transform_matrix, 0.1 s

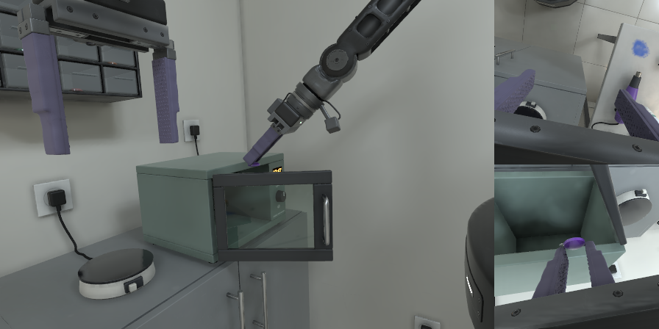R 566 -94 238, 69 19 -70, -26 97 0, 26. L 480 270 307, 0 0 -100, 0 100 0, 110. Camera 201 437 313, 58 -80 -14, -81 -58 -5
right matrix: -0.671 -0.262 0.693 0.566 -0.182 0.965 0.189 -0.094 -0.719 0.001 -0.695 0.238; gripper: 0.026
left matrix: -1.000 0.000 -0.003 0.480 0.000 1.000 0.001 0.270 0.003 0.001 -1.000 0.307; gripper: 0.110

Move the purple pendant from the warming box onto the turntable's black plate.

right matrix: -0.669 -0.262 0.695 0.571 -0.183 0.965 0.187 -0.044 -0.720 -0.002 -0.694 0.257; gripper: 0.000
left matrix: -1.000 0.000 0.000 0.479 0.000 1.000 0.000 0.271 0.000 0.000 -1.000 0.307
